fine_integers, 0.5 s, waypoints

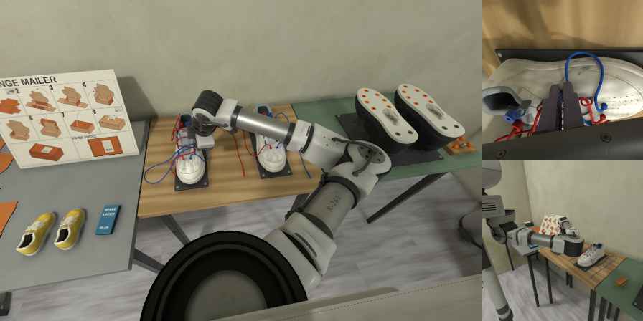R 721 54 96, 34 24 -91, -93 -8 -37, 4. Base. Head -9 54. Camera 242 -12 619, 59 -10 -80, -16 -99 0
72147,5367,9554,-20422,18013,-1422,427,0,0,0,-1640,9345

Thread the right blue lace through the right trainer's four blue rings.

67107,-351,8302,-19957,22380,-2062,15,5,4,2,-1636,9342
